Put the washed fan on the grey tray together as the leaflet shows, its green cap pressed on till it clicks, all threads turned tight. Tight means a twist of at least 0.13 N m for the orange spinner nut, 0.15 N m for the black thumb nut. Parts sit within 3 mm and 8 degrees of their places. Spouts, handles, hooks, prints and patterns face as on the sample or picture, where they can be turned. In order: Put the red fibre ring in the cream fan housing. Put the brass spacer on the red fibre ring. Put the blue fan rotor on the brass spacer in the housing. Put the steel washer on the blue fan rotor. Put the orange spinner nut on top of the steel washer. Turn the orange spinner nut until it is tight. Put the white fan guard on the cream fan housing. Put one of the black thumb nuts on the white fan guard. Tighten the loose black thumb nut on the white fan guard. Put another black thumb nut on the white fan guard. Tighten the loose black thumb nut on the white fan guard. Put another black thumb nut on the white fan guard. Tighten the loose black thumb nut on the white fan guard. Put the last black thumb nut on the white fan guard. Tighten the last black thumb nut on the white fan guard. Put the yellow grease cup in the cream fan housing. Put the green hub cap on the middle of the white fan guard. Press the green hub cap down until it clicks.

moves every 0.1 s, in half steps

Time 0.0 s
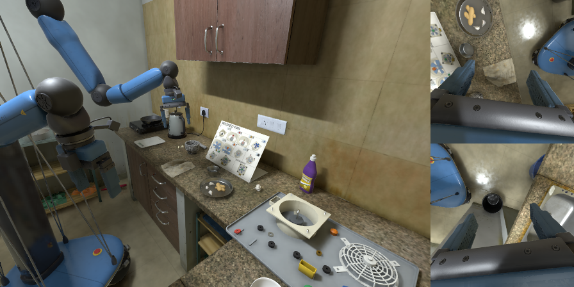C522 R429576356511599505594492468094e348541367 L458568469511599494404509473094e377538477

hold
L498498501497496497500
L494494500493490494500
L488490502489478487500
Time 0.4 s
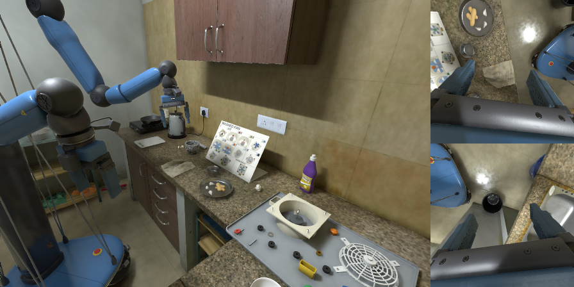C522 R430576356510599506594492468094e348541367 L457567469515598491406511467094e375539477

R498498501 L484484502482466479500
L479480501474460475500
L478478504470458475500
L478478504466458476500
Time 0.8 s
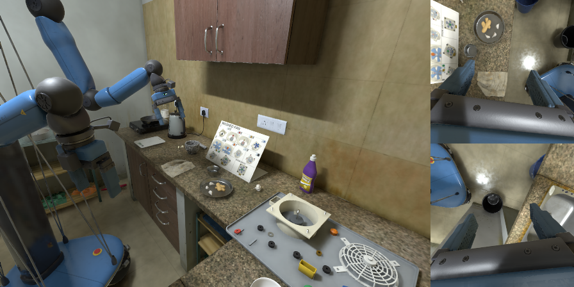C522 R429576356511599506594492468094e348541367 L453563469537591480424517438094e362544479

L478478504462460478500
L478478504460462478500
L480478503461464480500
L484480502467472485500
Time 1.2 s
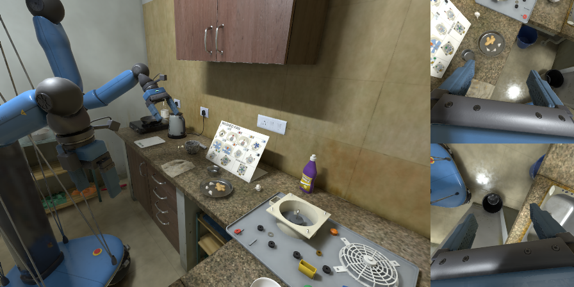C522 R429576356511599506594492468094e348541367 L448558470557576468447505416094e344547480

L487486500477482489500
L494494500487492494500
hold
L501500502500500500500
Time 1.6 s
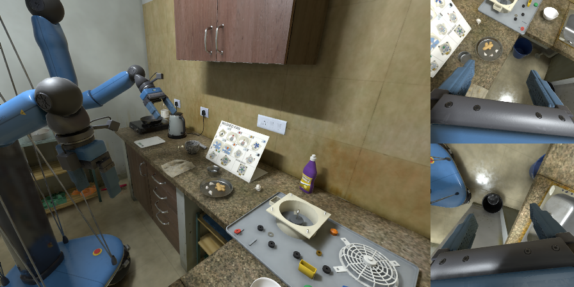C522 R429576356511599505594492468094e348541367 L447557470562571465451500413094e338548479

hold
hold
B501500503
B503499511
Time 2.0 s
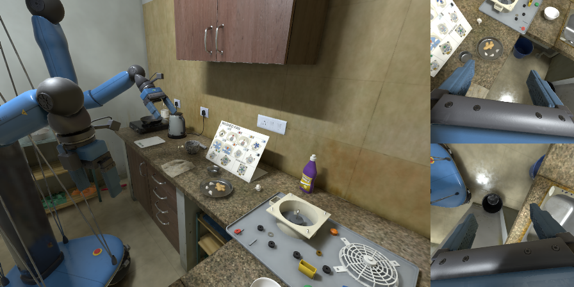C522 R430576357511599506595492468094e348541367 L447557471562571466452500412094e338548479

B506498521
B510497532
B513496542
L504502499 B516496551
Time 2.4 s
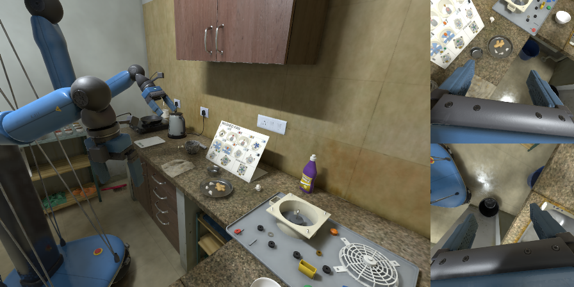C522 R441576369510599507597492479094e357541369 L446557484565571473462500408094e337548480

B518496558
B520495565
B521494570
B522494575
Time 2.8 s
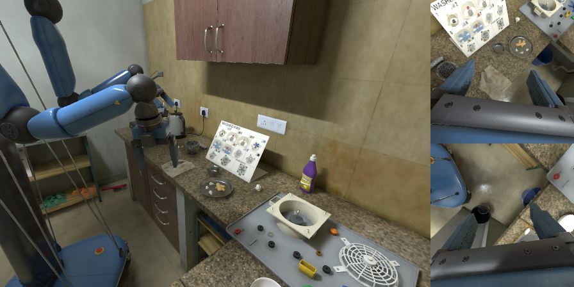C522 R460576394508599509600492499094e376541377 L441557508569571487482500402094e335548482

B523495577
B524495578
B524494578
B523494576
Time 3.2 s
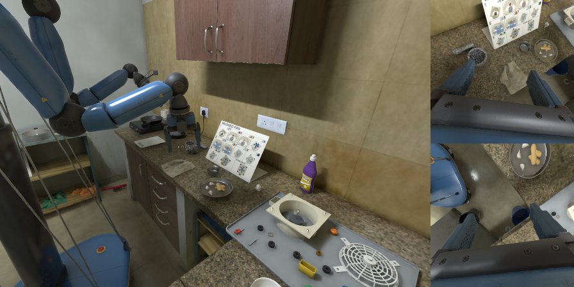C522 R474576427506599510597492523094e397541391 L428557533571571504505500400094e332548483

B521495572
B520495567
B518495561
B516496554
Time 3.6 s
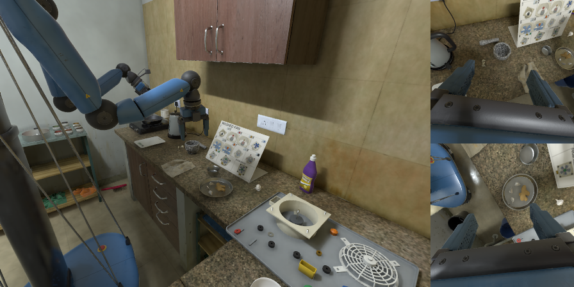C522 R479576457504599511590492542094e411541407 L413557552568571518525500403094e329548484

B513497545
B511497535
B508497525
B504498515
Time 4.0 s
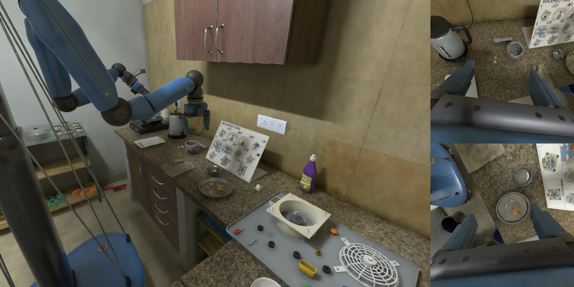C522 R480576472503599511586492550094e418541417 L405557560566571524534500406094e327548484

hold
B500500500
B501499500
B503498500
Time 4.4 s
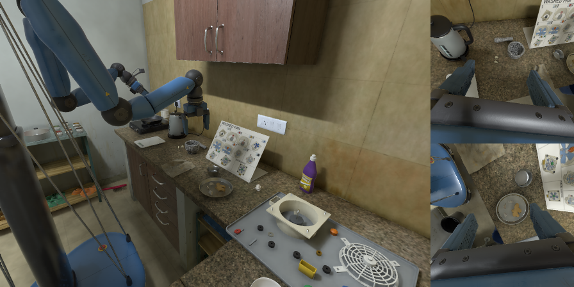C522 R479576473503599512586492551094e418541418 L404557560566571525535500406094e327548484

B504497500
B504497500
B504496500
B505495500
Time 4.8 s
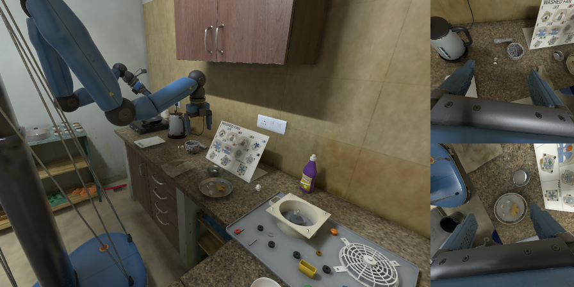C522 R482576473503599511586492551094e421541418 L407557560566571525535500406094e329548483

B506494500
B506494500
B506494500
B507494500
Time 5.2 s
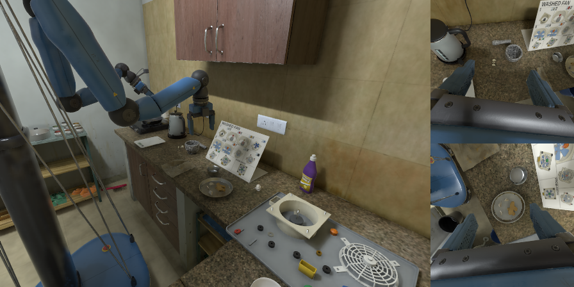C522 R485576472503599512586492551094e424541417 L410557560566571525535500406094e333548483

B508494500
B508493500
B508493500
B508493500
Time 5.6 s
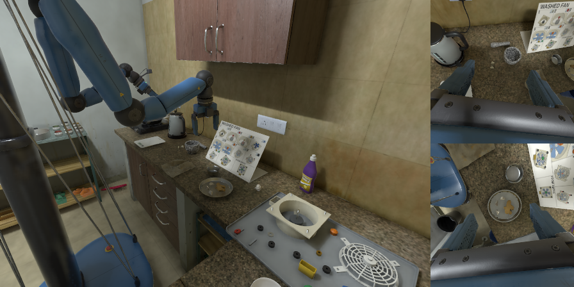C522 R490576472503599512586492551094e429541417 L415557560566571525535500406094e338548483

B507493500
B507493500
B507493500
B507494500
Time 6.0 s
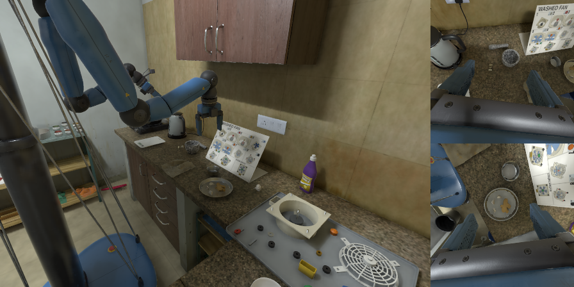C522 R495576472503599512586492551094e433541417 L420557559566571525535500406094e342548482

B507494500
B507494500
B506494500
B505495500
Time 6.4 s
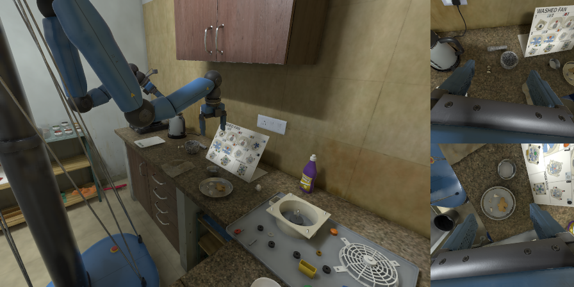C522 R499576471503599512586492551094e437541416 L424557559566571525535500406094e346548482

B505496500
B504497500
B503497500
B502498500
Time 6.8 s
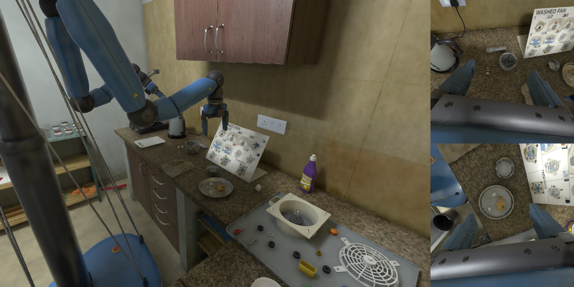C522 R501576471503599512586492551094e440541416 L426557559566571525535500406094e348548482

B502498500
hold
hold
hold
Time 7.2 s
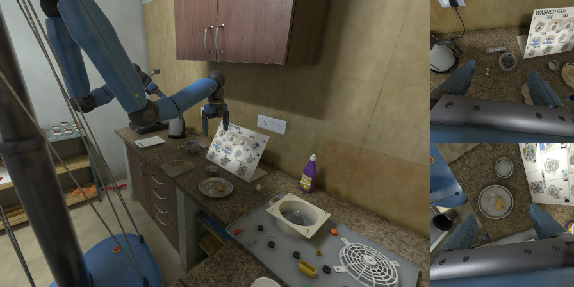C522 R501576471503599512586492551094e440541416 L426557559566571525535500406094e349548482

hold
hold
hold
hold
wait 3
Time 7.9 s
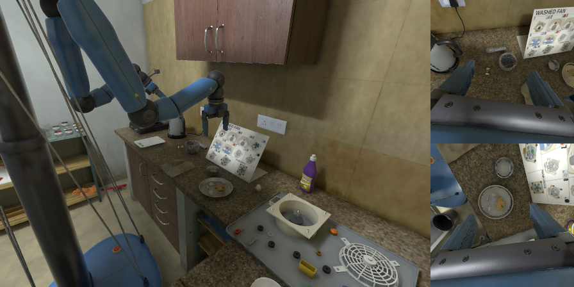C522 R501576471503599512586492551094e440541416 L426557559566571525535500406094e349548482

hold
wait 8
R501502489501508498500 L495490504500498500500
R502504476504516497500 L492476509
R504508456505530496500 L486454517500494500500
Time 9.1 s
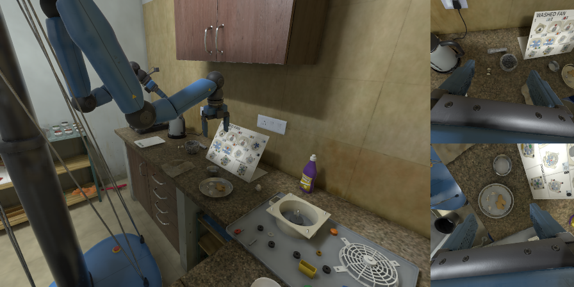C522 R502577469504599513588490546094e439542414 L425555560566571525536500407094e350548483

R507512438507544495500 L479436525500492500500
R508516420513556493500 L476424530500490500500
R510518409516562493500 L474420534500490500500
R510518405517566494500 L475422532500490500500
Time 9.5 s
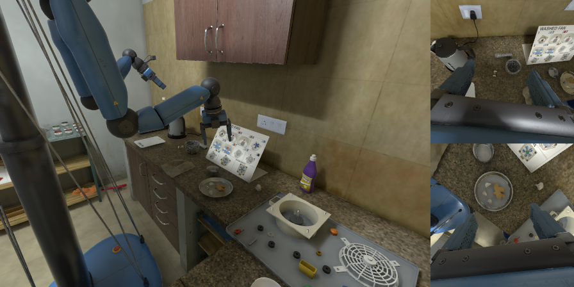C522 R504580450516597518599483500094e429546403 L420537567564571531543500410094e354547492

R512518406519566495500 L479430529500490500500
R511518407521564496500 L486450522500492500500
R511518407524564495500 L490470513
R510518405525564496500 L494486506
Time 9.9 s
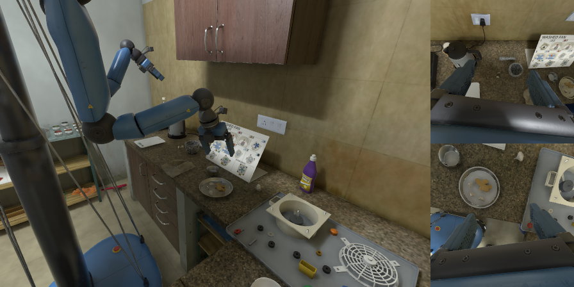C522 R506584429530593523585485450094e415548395 L417527571563570533547500412094e358544502

R509518406527560497500
R510516416526554499500 L500498500
R508514429523544499500
R505510450516532500500
